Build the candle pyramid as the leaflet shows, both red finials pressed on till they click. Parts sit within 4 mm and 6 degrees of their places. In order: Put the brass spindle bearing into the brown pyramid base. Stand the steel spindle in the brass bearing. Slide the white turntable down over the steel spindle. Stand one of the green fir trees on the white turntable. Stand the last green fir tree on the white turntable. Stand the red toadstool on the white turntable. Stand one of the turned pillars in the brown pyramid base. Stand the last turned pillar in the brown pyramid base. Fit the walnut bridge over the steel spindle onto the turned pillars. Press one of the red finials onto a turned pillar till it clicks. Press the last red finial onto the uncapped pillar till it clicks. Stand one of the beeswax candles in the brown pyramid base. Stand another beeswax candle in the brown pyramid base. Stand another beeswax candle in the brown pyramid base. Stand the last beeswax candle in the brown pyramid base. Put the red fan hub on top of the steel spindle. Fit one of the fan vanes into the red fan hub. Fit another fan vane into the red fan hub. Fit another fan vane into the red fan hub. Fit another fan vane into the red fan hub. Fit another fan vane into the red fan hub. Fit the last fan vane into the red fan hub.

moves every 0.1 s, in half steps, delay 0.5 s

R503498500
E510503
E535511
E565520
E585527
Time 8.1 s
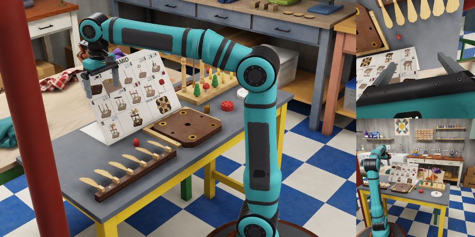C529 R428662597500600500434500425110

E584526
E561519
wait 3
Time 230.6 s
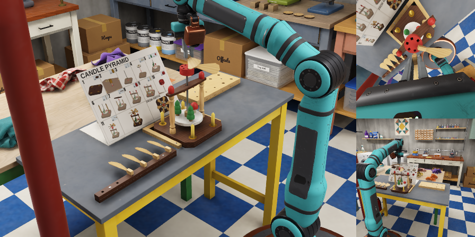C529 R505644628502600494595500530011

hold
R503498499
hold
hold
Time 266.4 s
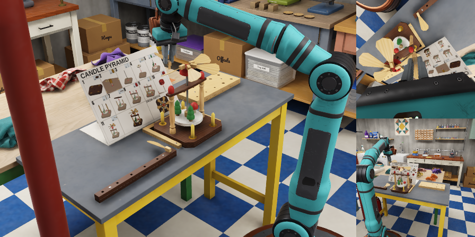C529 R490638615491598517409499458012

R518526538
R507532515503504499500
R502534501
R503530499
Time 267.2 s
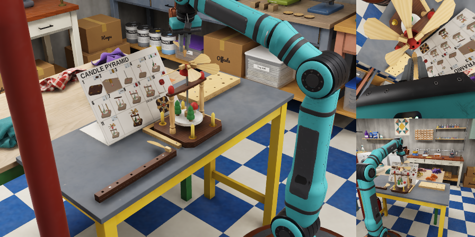C529 R500643641494598519405500469012

hold
hold
hold
R497480491500498500500
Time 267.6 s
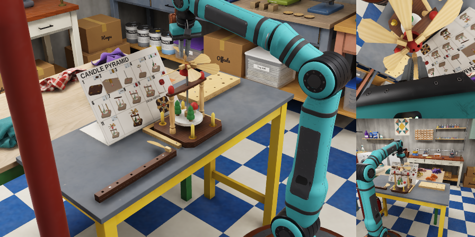C529 R500646641494598519405500469012

R493464477498494499500
R479458443498490499500
R467466411496486499500
R455478386497484497500
R452488379496484499500
R451496378496486498500
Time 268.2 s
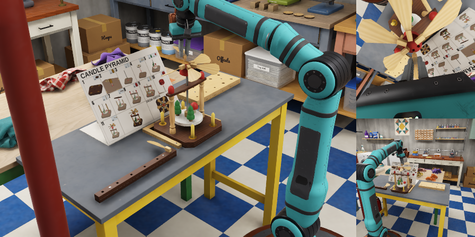C529 R500643639493598519405500468012

R451500378494486499500
R451500378495486497500
R452502376494486499500
R452504376496486500500
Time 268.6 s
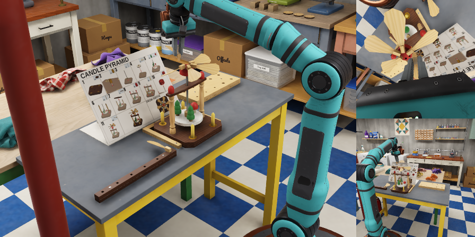C529 R492639621494598517409501459012

R453512378494484499500
R455538391494484499500
R462568406494482499500
R475598436494484498500
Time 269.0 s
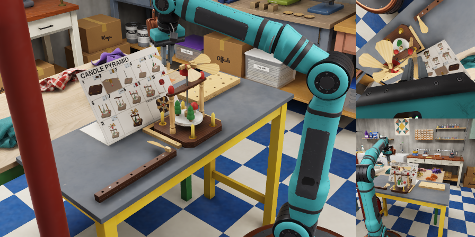C529 R482639596493599514413501451012

R487614462494484498500
R496626485493484500500
R501628496494486501500
R504628498497486500500
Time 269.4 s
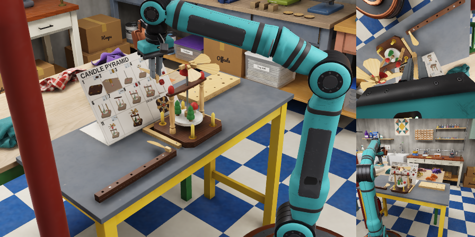C529 R474647577493599511419501442012

R504628498497486500500
R503628497496486499500
R501626499496486499500
R501614499497488500500
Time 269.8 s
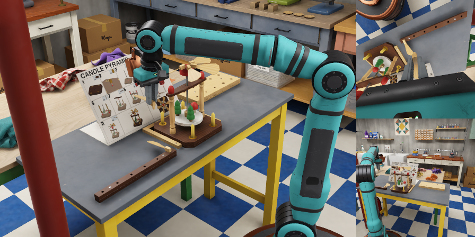C529 R473668574493600507424499435012

R503598497497490500500
R504570499
R503548500
R503528500
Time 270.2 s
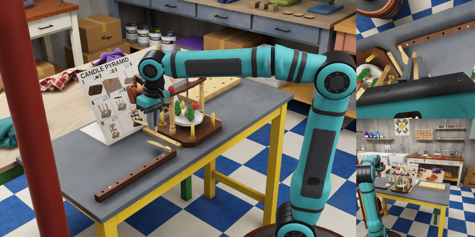C529 R473692574494600504430499428012

R501516499
hold
hold
hold
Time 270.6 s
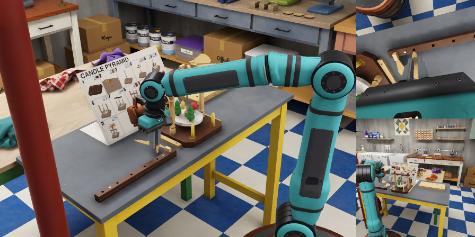C529 R473708574494600502433498425012

R503498500
hold
hold
R503498503
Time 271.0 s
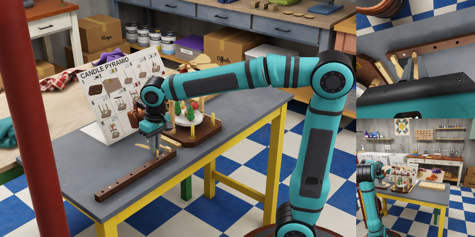C529 R473709574494600502433498425012

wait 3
R501498499503498506500
R503496497507496510500
R503496497508496515500
R503496497508496515500
R502498499506498510500
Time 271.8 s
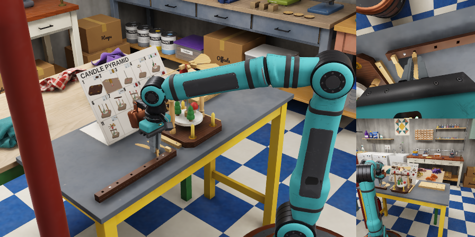C529 R473709574494600502433498425012

R503498500504498507500
R503496500504500505500
R503496500503500503500
R502498499503500503500
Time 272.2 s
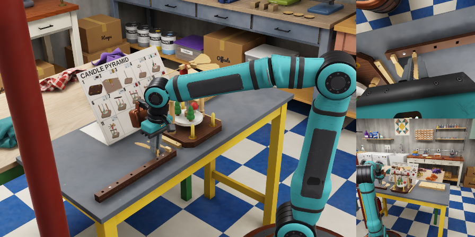C529 R473709574486599506435496424012

hold
hold
hold
R503508500
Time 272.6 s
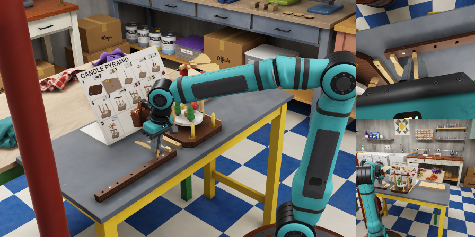C529 R473709574483598509436496423012

R503516500
R503520500499500498500
R502516499
R502508499
hold
